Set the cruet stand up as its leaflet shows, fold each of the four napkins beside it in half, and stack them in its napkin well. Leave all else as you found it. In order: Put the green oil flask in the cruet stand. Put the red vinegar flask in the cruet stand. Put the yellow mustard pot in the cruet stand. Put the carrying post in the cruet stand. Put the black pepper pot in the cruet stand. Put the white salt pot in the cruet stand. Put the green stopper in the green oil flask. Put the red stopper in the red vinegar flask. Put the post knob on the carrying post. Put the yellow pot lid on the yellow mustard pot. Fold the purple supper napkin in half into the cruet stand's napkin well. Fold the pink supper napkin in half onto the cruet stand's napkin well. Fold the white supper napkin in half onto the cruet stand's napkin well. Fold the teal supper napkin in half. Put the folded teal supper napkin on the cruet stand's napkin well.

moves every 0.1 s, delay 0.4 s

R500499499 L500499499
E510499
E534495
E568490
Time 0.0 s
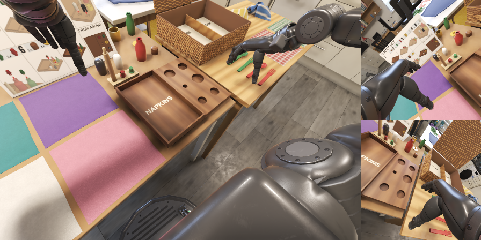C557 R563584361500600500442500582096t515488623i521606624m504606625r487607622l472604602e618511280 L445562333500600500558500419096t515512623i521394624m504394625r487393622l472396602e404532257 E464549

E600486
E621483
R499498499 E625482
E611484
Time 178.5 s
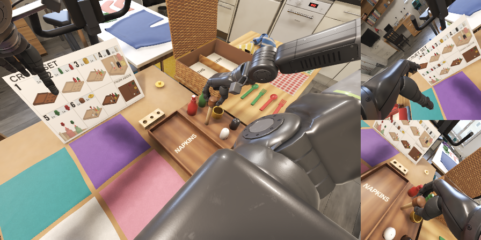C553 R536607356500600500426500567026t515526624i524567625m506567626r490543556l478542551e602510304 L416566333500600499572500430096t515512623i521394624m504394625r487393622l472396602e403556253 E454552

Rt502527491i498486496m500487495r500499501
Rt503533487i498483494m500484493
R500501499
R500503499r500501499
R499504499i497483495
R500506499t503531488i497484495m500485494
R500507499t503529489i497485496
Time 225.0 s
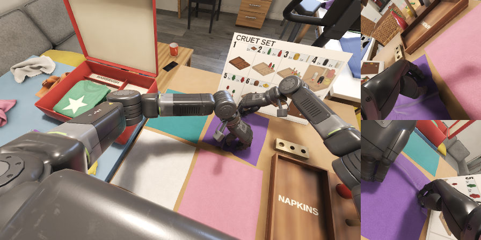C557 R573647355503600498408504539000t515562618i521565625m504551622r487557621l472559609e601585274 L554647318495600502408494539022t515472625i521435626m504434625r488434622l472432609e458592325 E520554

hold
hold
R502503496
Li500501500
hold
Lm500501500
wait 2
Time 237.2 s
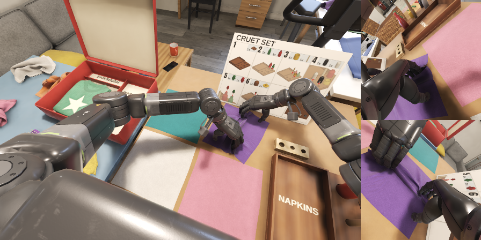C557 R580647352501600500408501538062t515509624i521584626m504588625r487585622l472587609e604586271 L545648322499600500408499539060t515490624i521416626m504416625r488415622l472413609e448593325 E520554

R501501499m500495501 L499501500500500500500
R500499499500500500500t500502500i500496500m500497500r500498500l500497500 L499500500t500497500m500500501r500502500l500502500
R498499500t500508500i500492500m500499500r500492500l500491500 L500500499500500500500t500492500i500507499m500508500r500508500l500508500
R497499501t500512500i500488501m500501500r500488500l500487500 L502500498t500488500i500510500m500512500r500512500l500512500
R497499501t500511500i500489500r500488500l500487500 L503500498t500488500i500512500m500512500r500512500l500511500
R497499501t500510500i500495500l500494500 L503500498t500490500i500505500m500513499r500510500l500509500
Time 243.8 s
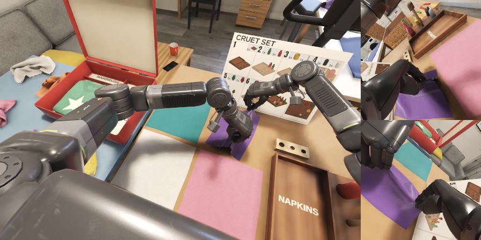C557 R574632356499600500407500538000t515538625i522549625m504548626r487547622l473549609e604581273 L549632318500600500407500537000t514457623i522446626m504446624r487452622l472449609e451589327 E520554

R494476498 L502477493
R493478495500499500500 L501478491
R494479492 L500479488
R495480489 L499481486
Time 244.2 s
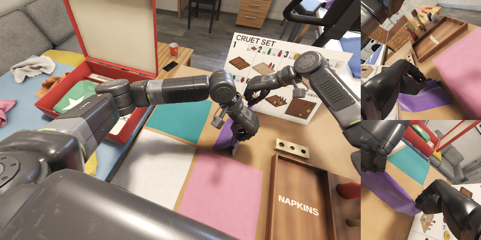C557 R571623356500600500407500538000t515538625i522549625m504548626r487547622l473549609e605578274 L551624316500600500407500537000t514457623i522446626m504446624r487452622l472449609e453586328 E520554

R495481486 L498482484e503490504
R495483484 L496483483
R495484482 L495484482
R495486481 L495487480
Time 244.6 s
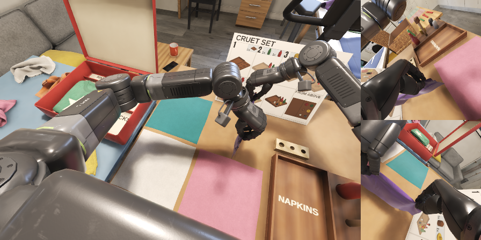C557 R569615354500600500407500537000t515538625i522549625m504548626r487547622l473549609e607575274 L552615312500600500407500537000t514457623i522446626m504446624r487452622l472449609e454582330 E520554

R494489479 L495489479
R494493479 L494492478
R494495478 L493495478
R493497479 L493498479
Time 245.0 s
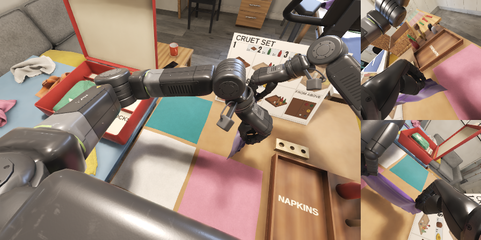C557 R567608347500600500407500537000t515538625i522549625m504548626r487547622l473549609e612573270 L550609305500600500407500537000t514457623i522446626m504446624r487452622l472449609e455579331 E520554

R493498481e509499489 L493499481
R495499485 L495499484
R496499489 L496499488
R497499493 L497499493
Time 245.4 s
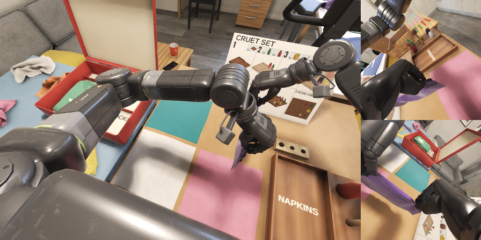C557 R565606339500600500407500537000t515538625i522549625m504548626r487547622l473549609e616574264 L548606296500600500407500537000t514457623i522446626m504446624r487452622l472449609e456579332 E520554

hold
hold
hold
hold
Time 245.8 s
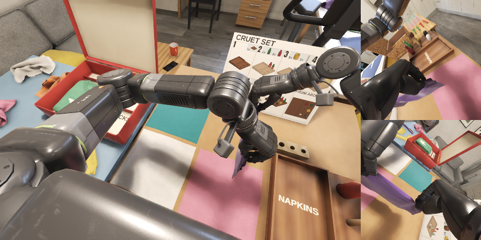C557 R563605333500600500407500537000t515538625i522549625m504548626r487547622l473549609e620574260 L547606291500600500407500537000t514457623i522446626m504446624r487452622l472449609e456579331 E520554

hold
hold
hold
hold
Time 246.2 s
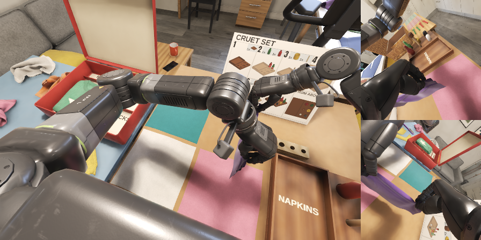C557 R563605333500600500407500537000t515538625i522549625m504548626r487547622l473549609e620574259 L546606290500600500407500537000t514457623i522446626m504446624r487452622l472449609e456579331 E520554

hold
hold
hold
hold
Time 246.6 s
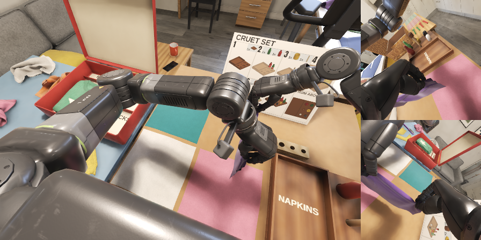C557 R563605333500600500407500537000t515538625i522549625m504548626r487547622l473549609e620574259 L546606290500600500407500537000t514457623i522446626m504446624r487452622l472449609e456579331 E520554

hold
B497496500
B492486500
B484474500
B478463500
B472454500
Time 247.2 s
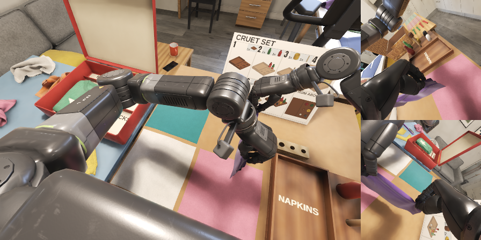C557 R563605333500600500407500537000t515538625i522549625m504548626r487547622l473549609e620574259 L546606290500600500407500537000t514457623i522446626m504446624r487452622l472449609e456579331 E520554

B469448500
B467445500
L499499501 B468445500
B469448500
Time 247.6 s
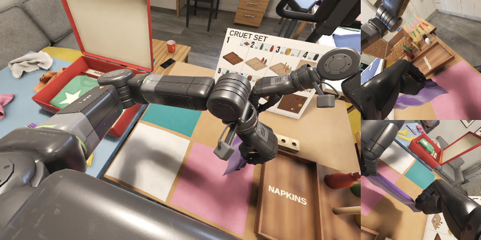C557 R564605332500600500407500537000t515538625i522549625m504548626r487547622l473549609e619574260 L547606289501600500407501537000t514457623i522446626m504446624r487452622l472449609e456579332 E520554

B472453499
B476461499
B482470500
B489482500
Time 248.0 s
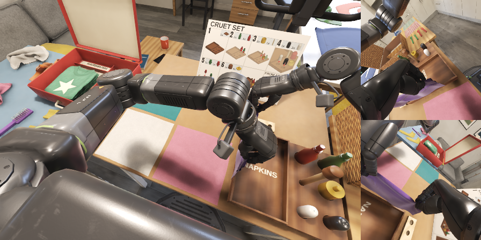C557 R563605333500600500407500537000t515538625i522549625m504548626r487547622l473549609e618574262 L546606290500600500407500537000t514457623i522446626m504446624r487452622l472449609e454579334 E520554

hold
hold
hold
hold
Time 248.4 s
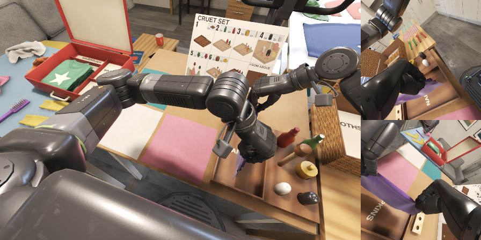C556 R563605334499600500407499537000t515538625i522549625m504548626r487547622l473549609e618574262 L546606291500600500407500537000t514457623i522446626m504446624r487452622l472449609e454580334 E520554

hold
hold
hold
hold
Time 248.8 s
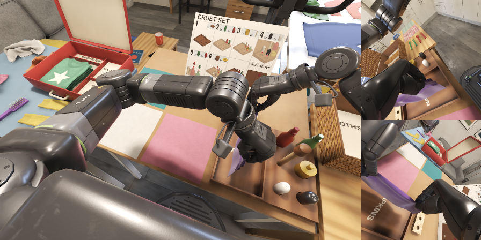C557 R563605333500600500407500537000t515538625i522549625m504548626r487547622l473549609e620574259 L546606290501600500407501537000t514457623i522446626m504446624r487452622l472449609e456579331 E520554

hold
hold
L499499499
hold
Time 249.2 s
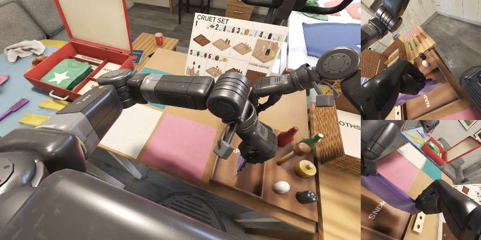C557 R563605333499600500407500537000t515538625i522549625m504548626r487547622l473549609e620574260 L546606290500600500407500537000t514457623i522446626m504446624r487452622l472449609e456579331 E520554

hold
hold
hold
hold
